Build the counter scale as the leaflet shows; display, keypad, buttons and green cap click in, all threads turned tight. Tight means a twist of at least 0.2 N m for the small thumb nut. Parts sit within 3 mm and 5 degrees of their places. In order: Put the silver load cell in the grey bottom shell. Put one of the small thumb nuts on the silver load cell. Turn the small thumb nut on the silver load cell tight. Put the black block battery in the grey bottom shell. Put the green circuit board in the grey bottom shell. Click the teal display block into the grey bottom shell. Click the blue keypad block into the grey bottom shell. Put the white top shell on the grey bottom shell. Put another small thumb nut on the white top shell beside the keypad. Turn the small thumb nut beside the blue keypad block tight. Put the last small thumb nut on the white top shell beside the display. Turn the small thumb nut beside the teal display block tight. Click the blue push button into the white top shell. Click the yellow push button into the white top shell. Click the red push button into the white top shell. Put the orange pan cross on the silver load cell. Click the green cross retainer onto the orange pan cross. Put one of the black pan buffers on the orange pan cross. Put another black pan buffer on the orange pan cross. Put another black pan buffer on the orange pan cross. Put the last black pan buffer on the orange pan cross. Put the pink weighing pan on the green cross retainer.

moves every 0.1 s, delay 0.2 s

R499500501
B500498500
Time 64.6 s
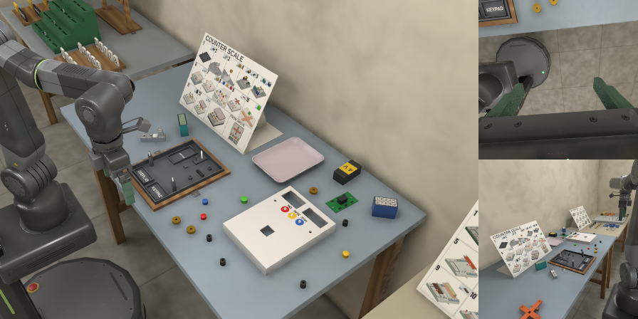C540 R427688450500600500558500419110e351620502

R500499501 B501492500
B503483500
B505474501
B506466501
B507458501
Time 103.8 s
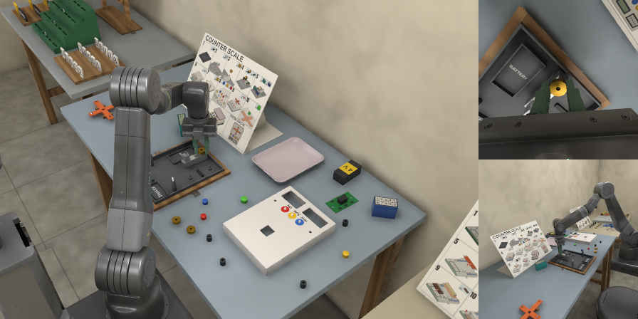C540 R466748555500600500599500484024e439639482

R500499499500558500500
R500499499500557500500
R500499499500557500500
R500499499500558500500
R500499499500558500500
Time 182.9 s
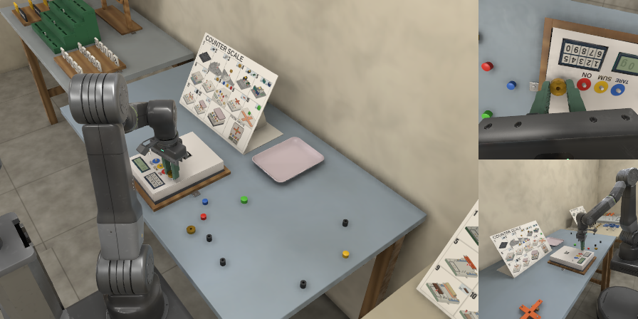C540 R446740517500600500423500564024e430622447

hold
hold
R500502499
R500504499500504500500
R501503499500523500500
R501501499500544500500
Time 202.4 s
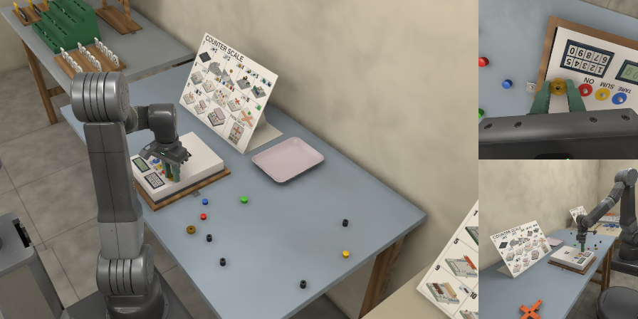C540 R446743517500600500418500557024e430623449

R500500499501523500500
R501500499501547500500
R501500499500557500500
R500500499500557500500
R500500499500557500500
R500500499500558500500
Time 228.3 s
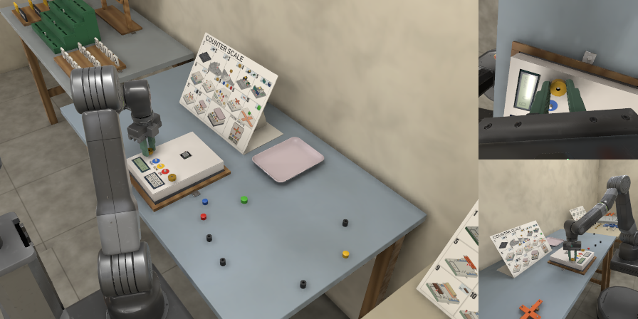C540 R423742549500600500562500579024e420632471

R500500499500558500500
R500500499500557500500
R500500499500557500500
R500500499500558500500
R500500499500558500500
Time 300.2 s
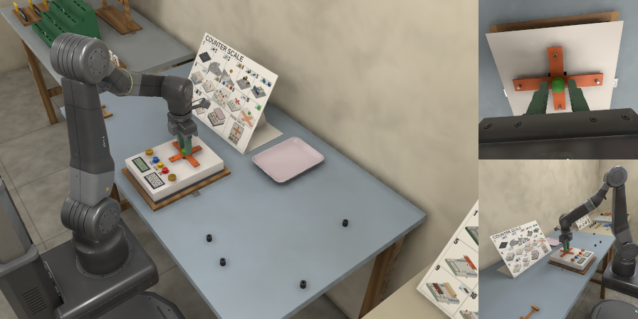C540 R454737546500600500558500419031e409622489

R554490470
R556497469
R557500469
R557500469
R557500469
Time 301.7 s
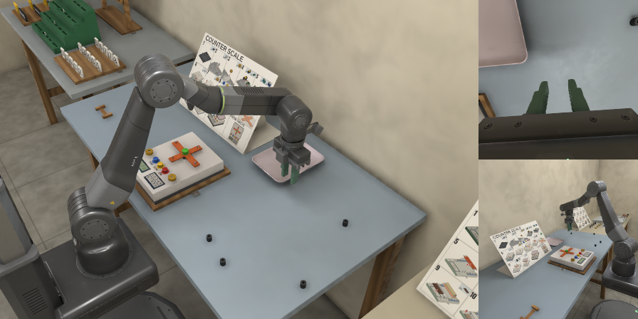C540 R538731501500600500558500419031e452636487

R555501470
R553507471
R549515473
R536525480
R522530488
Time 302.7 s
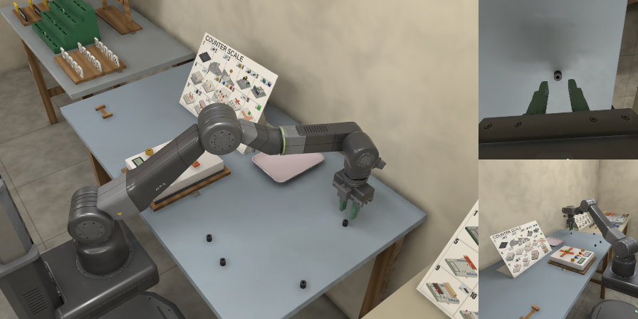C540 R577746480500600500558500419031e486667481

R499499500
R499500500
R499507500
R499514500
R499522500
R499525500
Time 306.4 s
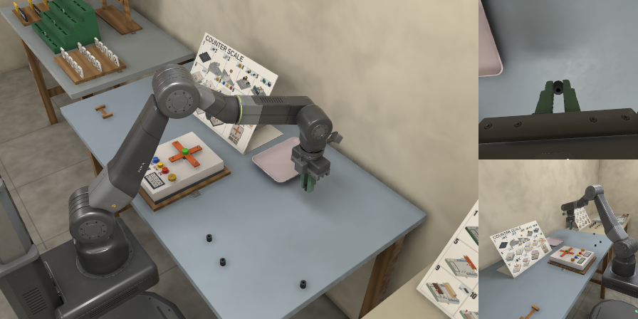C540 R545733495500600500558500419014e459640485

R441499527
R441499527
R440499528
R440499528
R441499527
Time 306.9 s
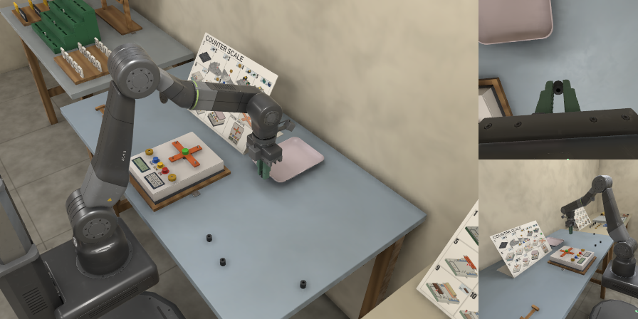C540 R513733510500600500558500419014e436628486

R441499527
R441499527
R443500527
R450501524
R459502519
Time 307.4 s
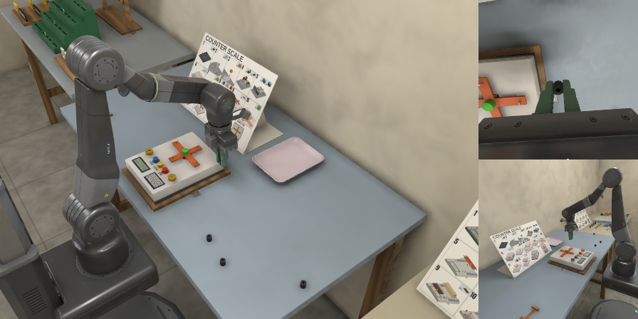C540 R482733524500600500558499419014e416622484

R473504513
R485504508
R493503503
hold
hold
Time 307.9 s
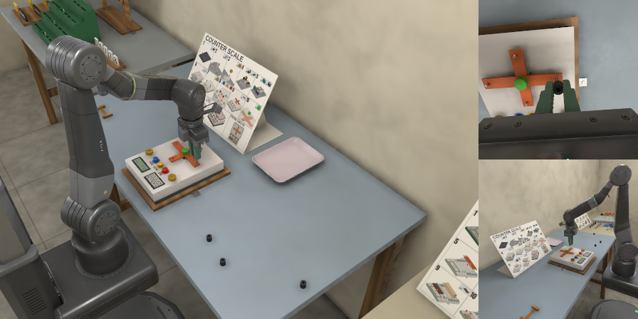C540 R463734533500600500558500419014e409621482

hold
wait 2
R501500500
hold
hold
R500500499
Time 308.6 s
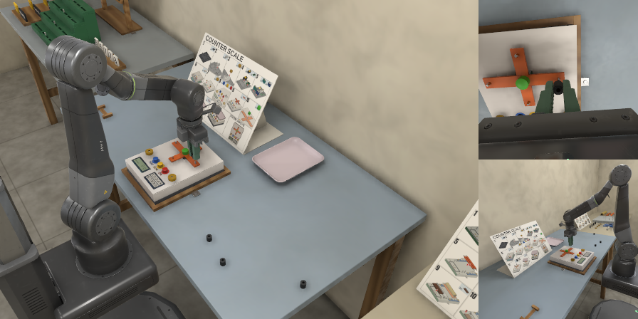C540 R463735533500600500558500419014e409621482

hold
R500501499
R500504499500501500500
R499507499
R499506499
R499505499
R500505499
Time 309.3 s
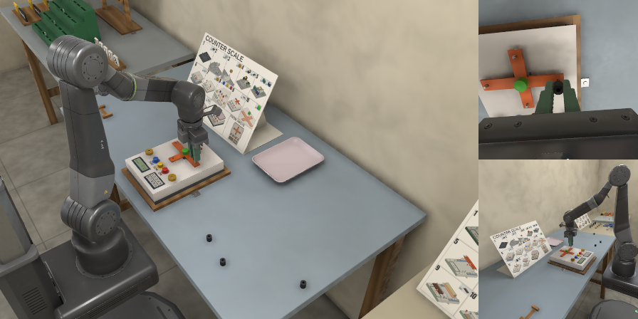C540 R463737533500600500558500418014e409621483

R500505500
R500504500
R499504499
R500503499
hold
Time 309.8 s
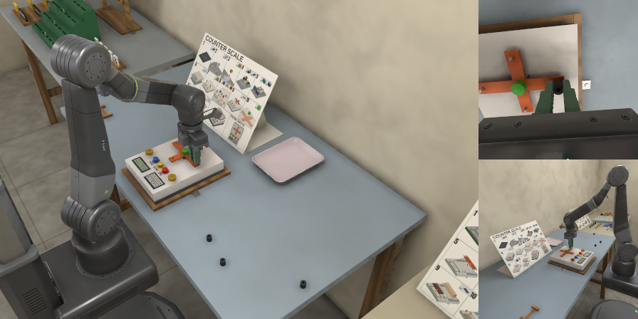C540 R463739533500600500558500418014e410622485

hold
hold
R499500500
R499501500500500500511
hold
R500500499
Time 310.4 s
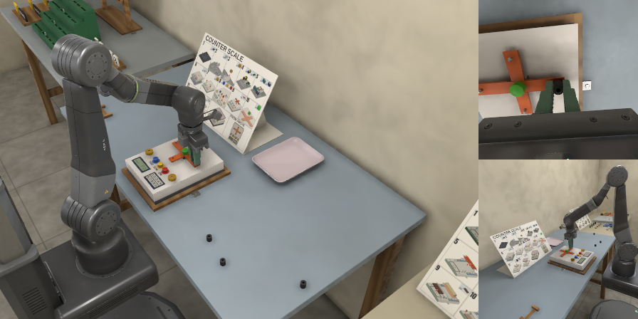C540 R463740533500600500558500418014e411622485

hold
R500498499
R501487499500499500500
R504476495500496500500
R516475477500489500500
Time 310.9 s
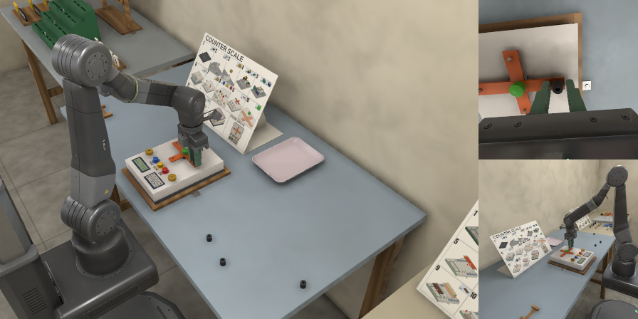C540 R463740533500600500558500418025e411622485

R529480458500481500507
R537489448500477500500
R538496446500477500500
R539500445500477499500
R539500445499477499500
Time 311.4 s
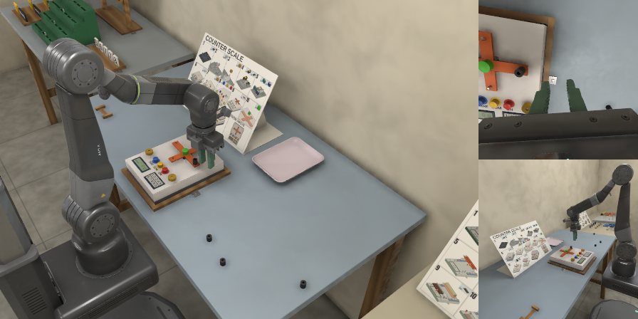C540 R475730516499600501578501438032e409620477

R539500445499476499500
R539501445499476500500
R539501445499477500500
R540500445499477499500
R540500445499476499500
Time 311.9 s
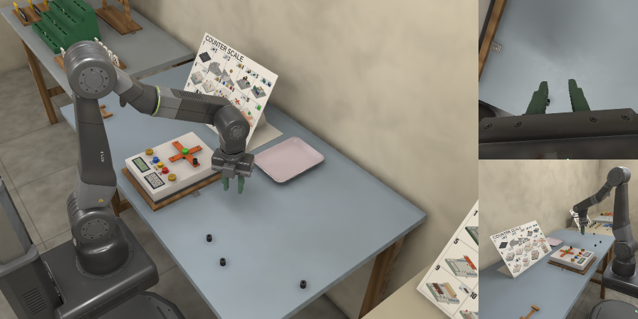C540 R496730487499600501597501476032e418621474

R539500445499476499500
R539501445500477500500
R539501445500477500500
R539501446499477499500
R538501446499476499500
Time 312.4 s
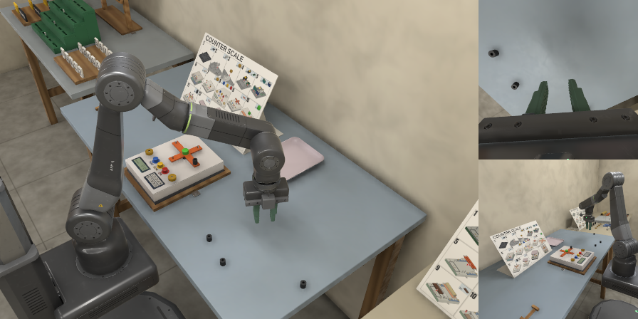C540 R517730458499600501598501518032e435626469

R537508447499476499500
R534517451499478499500
R525527465500486499500
R514532480500494500500
R506528491
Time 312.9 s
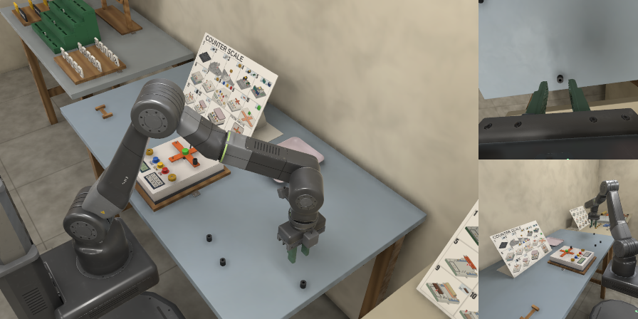C540 R537735431500600500583500556032e455636459

R502518497
R499508500
hold
R499499501
hold
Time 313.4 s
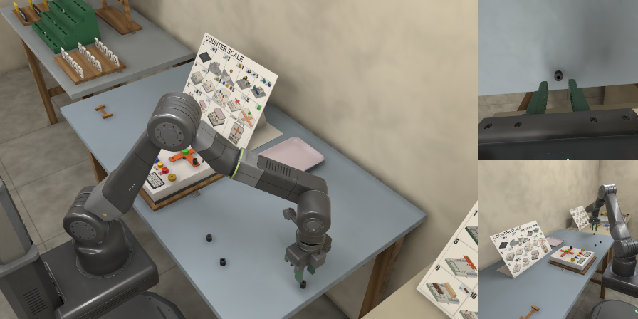C540 R540746427499600500581500558032e464642455

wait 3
R498498501
hold
R498499500
hold
hold
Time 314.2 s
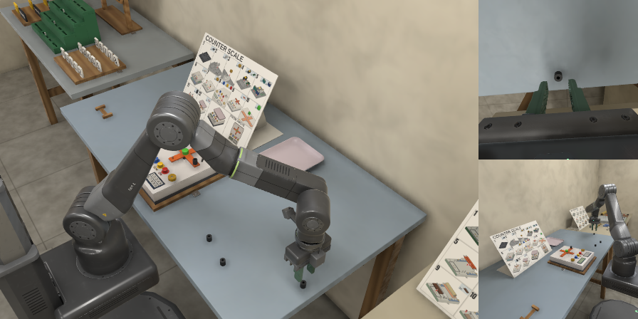C540 R540746428500600500581500558032e464642455

R499507500
R500515500
R500523500
R499525500
R498519501
R499508501
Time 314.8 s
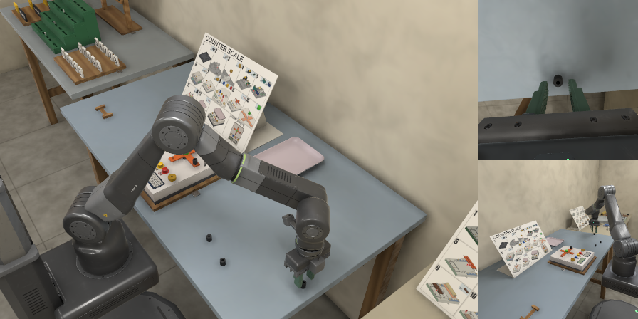C540 R540753427499600500581500558032e466644455

R499502500
hold
hold
R499499501500500499468
hold
hold
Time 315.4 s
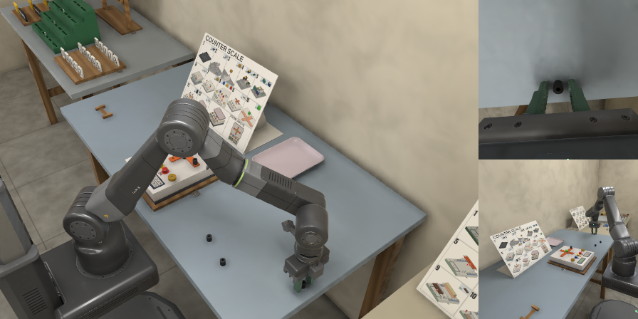C540 R540757427500600500581500558032e468646455

R498499500
hold
hold
hold
hold
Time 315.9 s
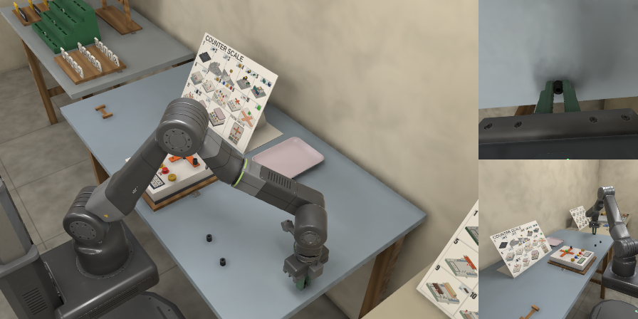C540 R540757428500600500581500558014e468646455

R499486500
R498471501
R495455507
R490449515
R482456530
R474471542
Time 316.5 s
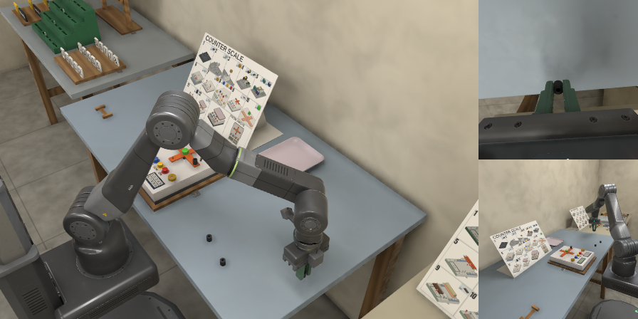C540 R539744429501600500581499558014e463642456

R469485550
R467494553
R466499554
R467500554
R467500553
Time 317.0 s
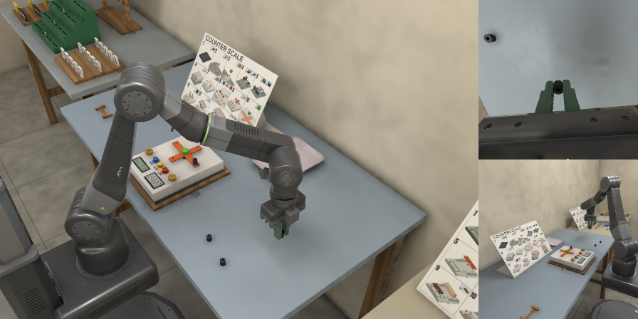C540 R524733453501600500581500558014e445630466

R467499553
R467499554500501501500
R467499554
R467500554
R467499553501500500500
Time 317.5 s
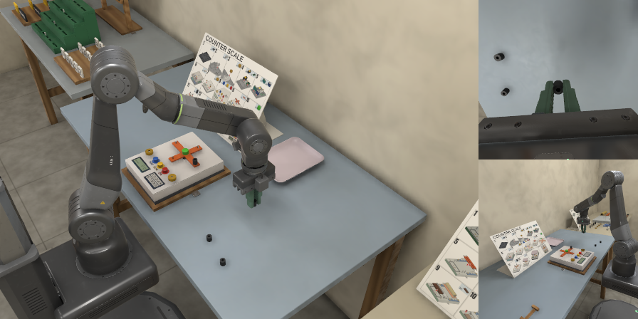C540 R507733482500600499582500558014e430625474

R467499553
R467500554
R468500554
R468499554
R468499554
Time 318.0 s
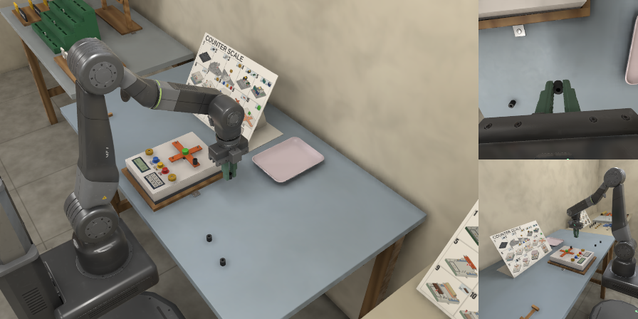C540 R489733510500600499582500558014e419622480

R467499554
R468500554
R469500553
R473502546
R478502538
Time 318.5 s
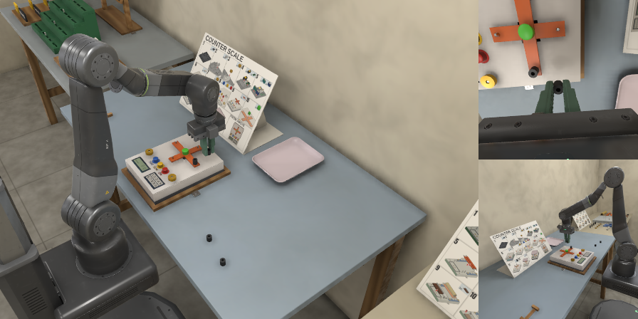C540 R472733538500600499582500558014e414622487

R485504525
R491504515
R496503506
hold
hold
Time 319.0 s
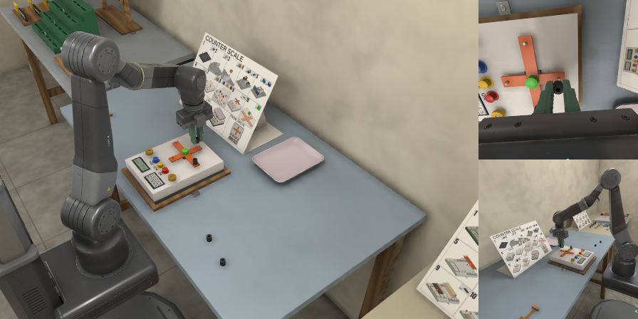C540 R463735553500600500582500558014e413624495

hold
hold
hold
R501500498
hold
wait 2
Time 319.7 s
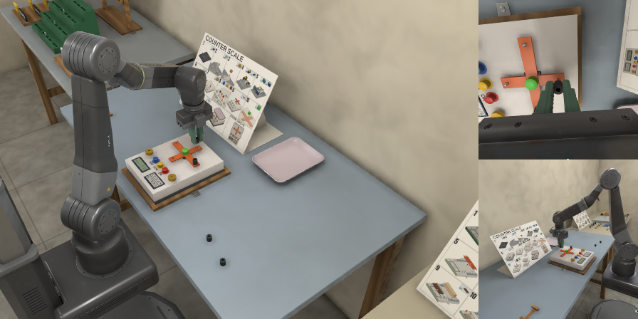C540 R463735553500600500582500558014e413624495

R500503499500501500500
R501507499
R501507499
R500505499
R500504499
R500504499
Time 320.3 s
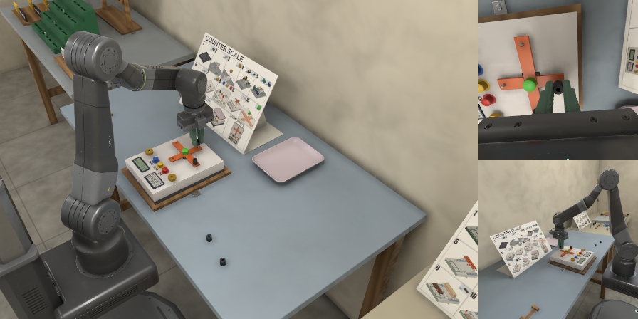C540 R463737553500600500582500557014e414625496

R500504499
R499505499
hold
hold
hold
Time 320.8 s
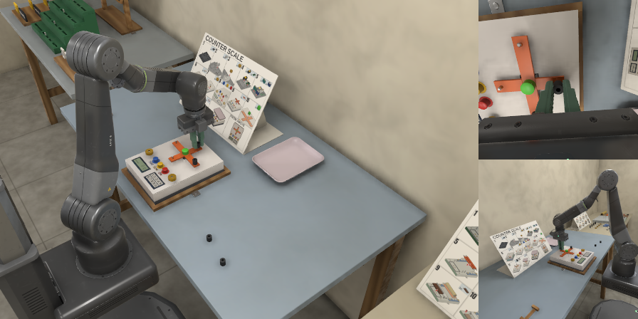C540 R463740553500600500582500557014e415625497

R500500499
R500501499500500500511
hold
hold
hold
R500497500
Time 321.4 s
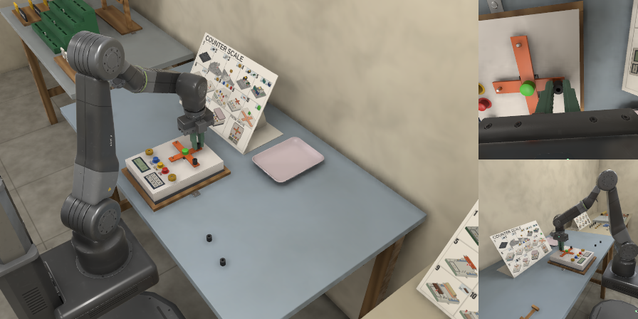C540 R463741553500600500582500557022e415626498

R500487499
R500477494
R504475474
R509479454500500500507
R512487441
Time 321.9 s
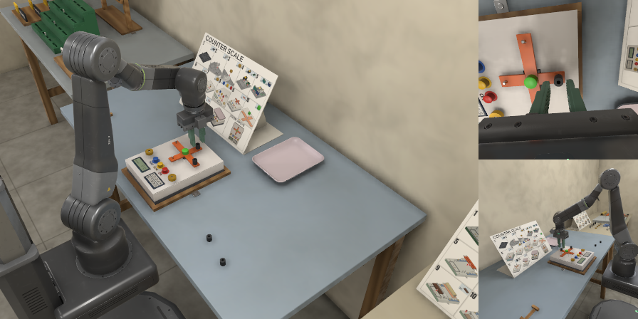C540 R464734551500600500582500557025e414624495

R513495438
R513499438
R513500438
R513500437500499499500
R513500437
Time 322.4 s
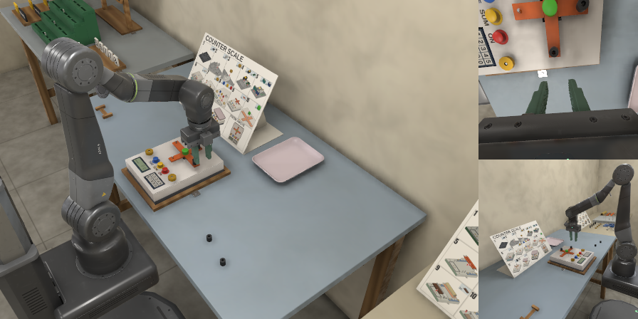C540 R471730520500600500582500557032e408620477

R512500437499499500500
R512501437
R513500438
R513500437
R513500437
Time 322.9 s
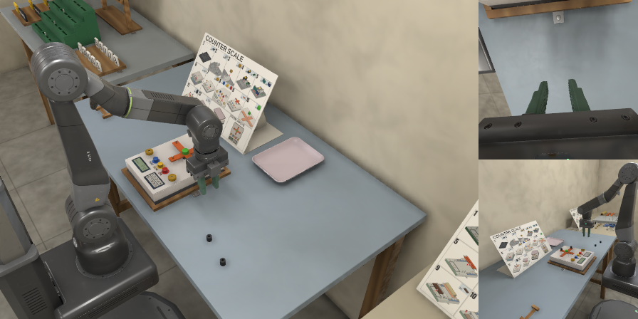C540 R477730487500600501581500558032e403619469

R514502438
R513510440
R512519444
R509528459
R505532476
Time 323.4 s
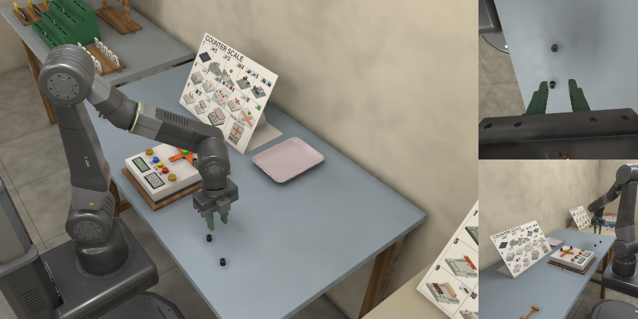C540 R484733455500600501581500558032e409620466

R502527489
R501518496
R500509500
hold
hold
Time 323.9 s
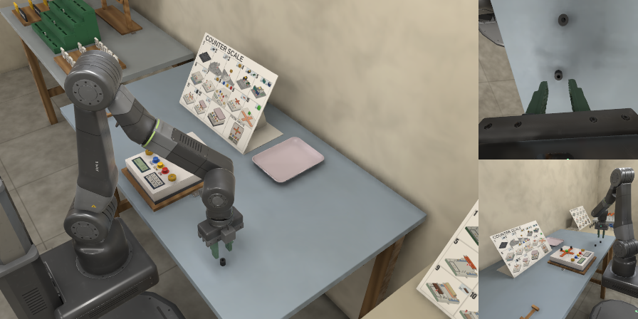C540 R487745446500600500581500558032e423622464

hold
hold
hold
R499500501
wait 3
R500507500
R500516500
R500523500
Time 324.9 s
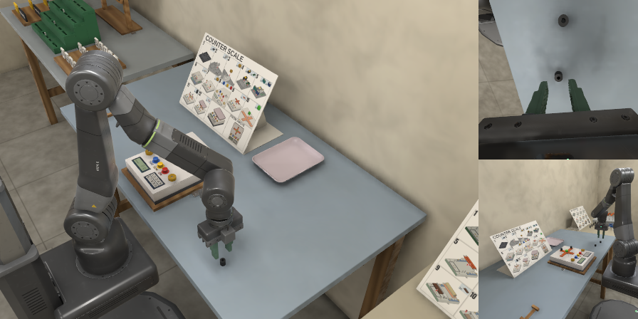C540 R486746446500600500581500558032e423622464

R500525500
R499519500
R499509501
R499502501
hold
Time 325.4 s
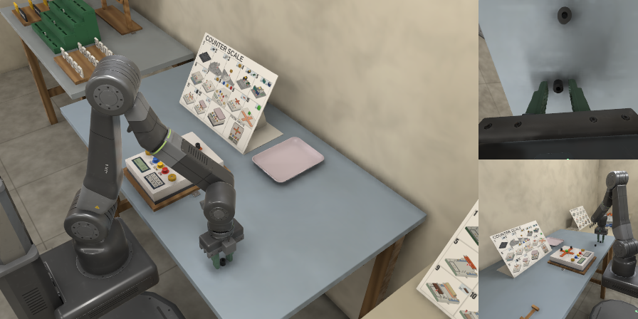C540 R487757446500600500581500558032e433625464

hold
R500500500500499500468
hold
hold
hold
hold
